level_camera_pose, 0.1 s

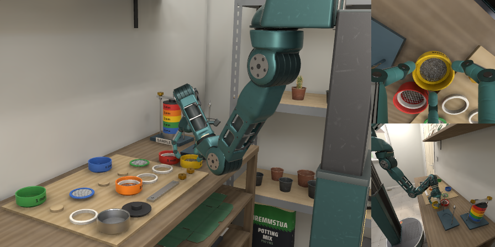R 29 463 1351, 0 100 0, -41 0 -91, 74, tips 0 -44 152, 40 23 152, -40 23 152. Base. Camera 509, 0 25 97, 100 -2 0
R507616588500600500459500409074t500500500i500500500m500500500 B500500500

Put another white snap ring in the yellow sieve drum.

R507616588500600500459500409083t500495500i504502500m496502500
